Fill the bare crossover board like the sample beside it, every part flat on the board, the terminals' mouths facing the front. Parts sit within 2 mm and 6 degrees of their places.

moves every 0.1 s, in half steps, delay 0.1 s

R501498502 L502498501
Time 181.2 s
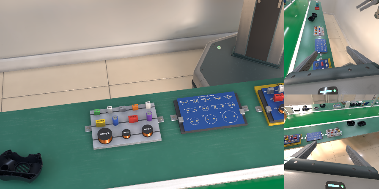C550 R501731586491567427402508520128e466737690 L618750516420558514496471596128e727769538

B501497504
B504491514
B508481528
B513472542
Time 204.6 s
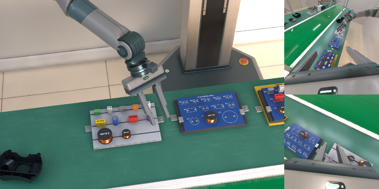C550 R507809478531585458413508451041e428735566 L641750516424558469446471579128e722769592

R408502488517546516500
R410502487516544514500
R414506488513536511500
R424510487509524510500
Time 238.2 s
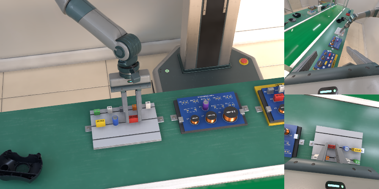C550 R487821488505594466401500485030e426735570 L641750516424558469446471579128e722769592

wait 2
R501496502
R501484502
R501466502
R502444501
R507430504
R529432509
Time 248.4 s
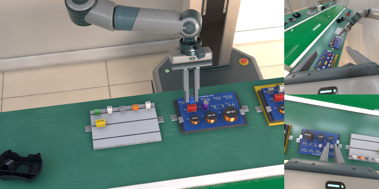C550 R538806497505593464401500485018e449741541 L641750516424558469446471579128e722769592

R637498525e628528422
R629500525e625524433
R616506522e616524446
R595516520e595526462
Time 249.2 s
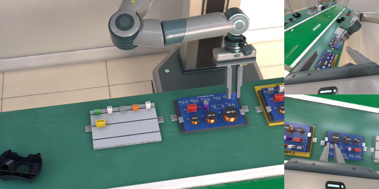C550 R571811503505593465401500486018e482751524 L642750516424558469446471579128e722769592

R501532502
R499518502
hold
hold
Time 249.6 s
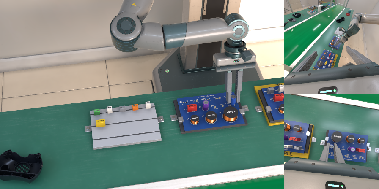C550 R571816503505593465401500485018e483754525 L642750516424558469446471579128e722769592

hold
hold
R498498501
hold
R496498499
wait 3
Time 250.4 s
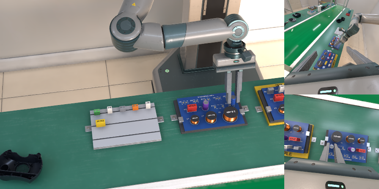C550 R571817503505593465401500485018e483755525 L642750516424558469446471579128e722769592

hold
R499502502
R499506502
R499508502
R499508502
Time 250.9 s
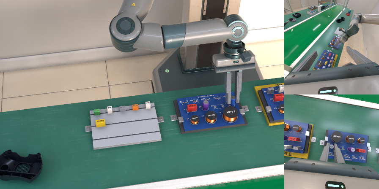C550 R571817503505593465401500485018e483755525 L642750516424558469446471579128e722769592

R499508502
R499510502
R499510502
R499508502
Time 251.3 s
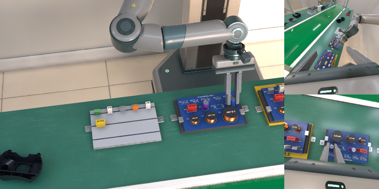C550 R571819503505593464401500485018e483756526 L642750516424558469446471579128e722769592

hold
R498502501
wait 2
R498500501500500500510
R498500501500500500509
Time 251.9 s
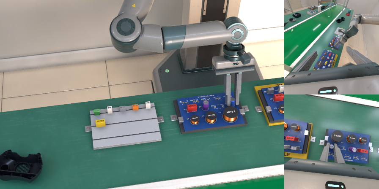C550 R571820503505593464401500485018e483756526 L642750516424558469446471579128e722769592

hold
hold
R499496502
R499482502
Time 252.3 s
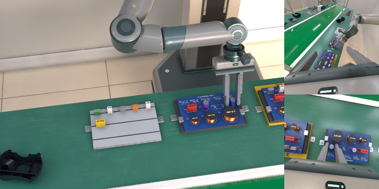C550 R571820503505593465401500485027e483756526 L642750516424558469446471579128e722769592

R499464502
R492446500
R481440499e485458492
R453448494
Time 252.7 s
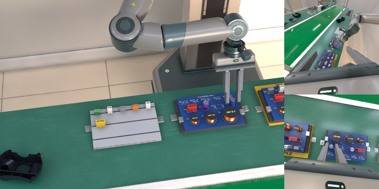C550 R571814503505593464401500485027e483754525 L642750516424558469446471579128e722769592

R418464487
R386480483
R366490478500500500503
R357496479
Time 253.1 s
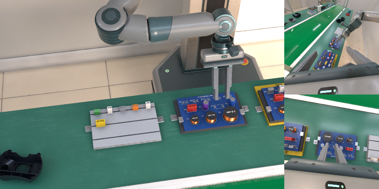C550 R558809501505593464401500485027e472748528 L642750516424558469446471579128e722769592

R355498477500500500505e374462580
R353498478
R353498476500500500505
R353498476
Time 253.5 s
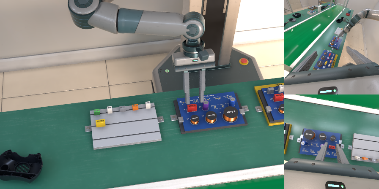C550 R535809497505593465401500485040e451743540 L641750516424558469446471579128e722769592

R353498476500500500504
R353498478
R353498478
R353498478e435460588
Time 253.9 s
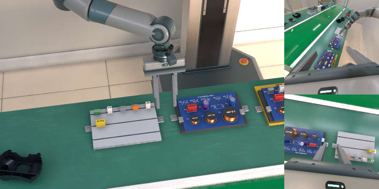C550 R514809493506593465401500485044e435737556 L641750516424558469446471579128e722769592

R353498476
R353496478
R355498477
R357498479
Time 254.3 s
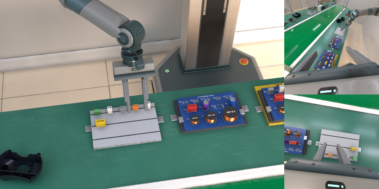C550 R488809488506593465401501485044e425731570 L641750516424558469446471579128e722769592

R364500479
R381504480
R403510485
R433516491
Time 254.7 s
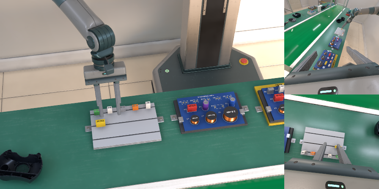C550 R466809485506593465401501485044e421728579 L641750516424558469446471579128e722769592

R459518494
R481512497
R492506500
hold
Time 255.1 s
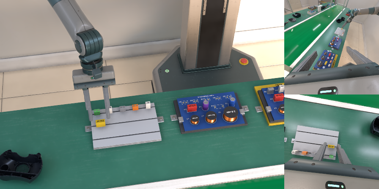C550 R459812483506593465401501485044e420727582 L641750516424558469446471579128e722769592

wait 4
R503498503
hold
R503496503
R503496503
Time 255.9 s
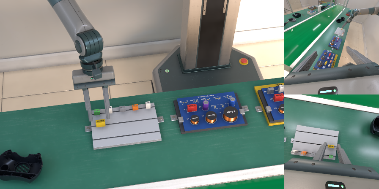C550 R459813484506593465401500485044e420727582 L641750516424558469446471579128e722769592

hold
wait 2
R501510502
R501524502
R502536501
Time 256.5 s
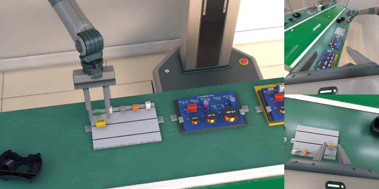C550 R459813484506593464401500485044e420727582 L641750516424558469446471579128e722769592

R502540501
R502534501
R501526502
hold
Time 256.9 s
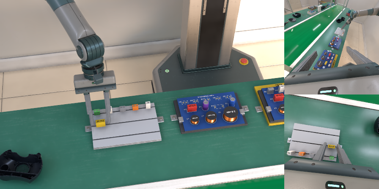C550 R460819484506593465401500485044e420729580 L641750516424558469446471579128e722769592

hold
R501500502
hold
R501498502498500501460
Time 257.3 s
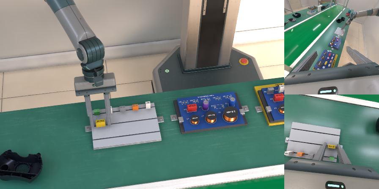C550 R460821484506593465401500485044e421730580 L641750516424558469446471579128e722769592

R501498502498500501460
R501498504500500500464
R501498504500500500500
hold
hold
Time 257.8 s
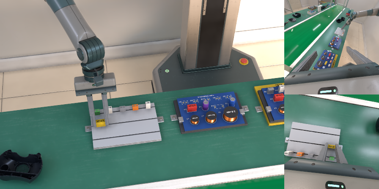C550 R460821484505593464401500485030e420730580 L641750516424558469446471579128e722769592

R501490502
R501474502
R502452501
R505432503
R522428506
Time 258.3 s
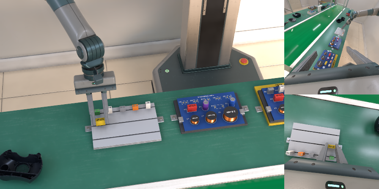C550 R460818484505593464401500485030e420729581 L641750516424558469446471579128e722769592

R552434509e503488489
R585452516e510496475
R613470519e518506458
R629484523e525514446
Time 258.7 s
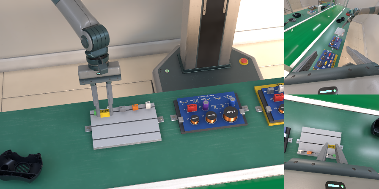C550 R466808485505593464401500485030e420727581 L641750516424558469446471579128e722769592

R637492525
R640496526
R640498528
R640498528
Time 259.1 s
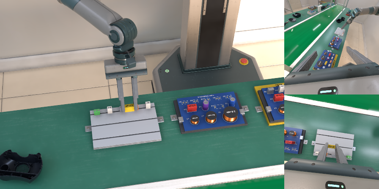C550 R487806488505593464401500485030e424729572 L641750516424558469446471579128e722769592

R640498528e559530412
R642498526
R642498526
R642498526
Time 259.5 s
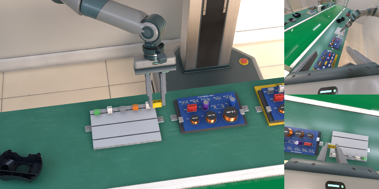C550 R509806493505593464401500485030e433735559 L641750516424558469446471579128e722769592

R640498526
R640498526e603534406
R638498527e612534410
R633498526e616528415
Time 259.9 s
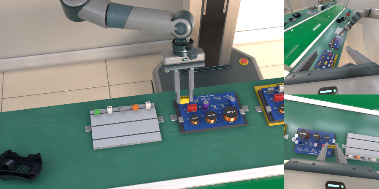C550 R529806496505593464401500485030e447741544 L641750516424558469446471579128e722769592

R625502526e614530425
R610510522e602530441
R588522518e586532458
R559536513e562534477
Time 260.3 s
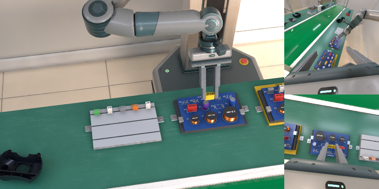C550 R553807500505593464401500485030e465745531 L642750516424558469446471579128e722769592

R533546508e533534493
R514546505e515530502
R503538503
R499526502
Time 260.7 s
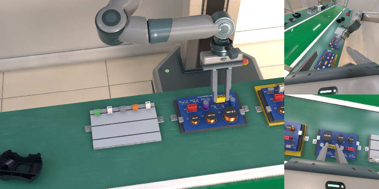C550 R560812502505593464401500485030e472751528 L642750516424558469446471579128e722769592

hold
R498504501
hold
hold
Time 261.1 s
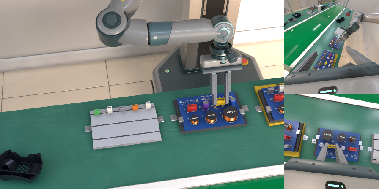C550 R561817502505593464401500485030e472753529 L642750516424558469446471579128e722769592

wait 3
R496500501
hold
hold
R499498502
hold
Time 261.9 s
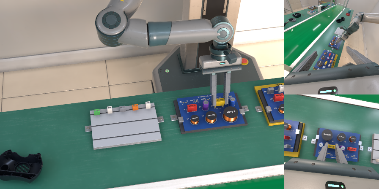C550 R560817502505593464401500485030e472753529 L642750516424558469446471579128e722769592

hold
R500500500
R500504500
R500508500
R498508501
R498508501
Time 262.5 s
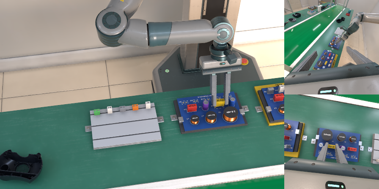C550 R560818501505593464401500485030e472753529 L642750516424558469446471579128e722769592

R498508501
R499508502
R499508502
hold
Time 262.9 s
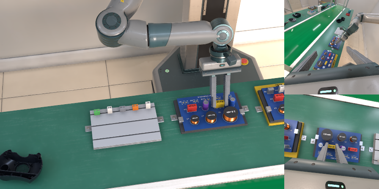C550 R560819501505593464401500485030e472754530 L642750516424558469446471579128e722769592

hold
hold
hold
R499502502500500500510
R499502502500500500508
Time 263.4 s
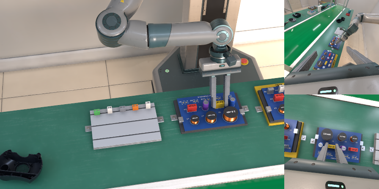C550 R560820501505593464401500485030e472754530 L642750516424558469446471579128e722769592

hold
R500498500
R500494500
R500480500
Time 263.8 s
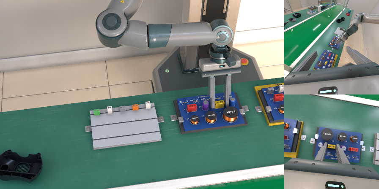C550 R560820502505593464401500485038e472755530 L642750516424558469446471579128e722769592

R498464501
R494448502
R486438504
R462446504e465462507
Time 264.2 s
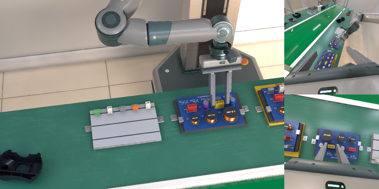C550 R560815501506593464401500485038e472752529 L642750516424558469446471579128e722769592

R430460502e436460525
R397478503502500501500
R374490503502500501495
R362494504
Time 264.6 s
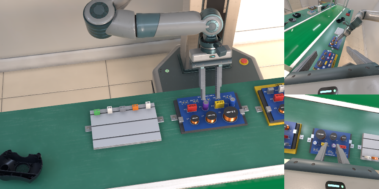C550 R551809502505593464401500485038e463746532 L642750516424558469446471579128e722769592

R358498505504500499496
R357498506e388458601
R357500506504500501500
R362500504
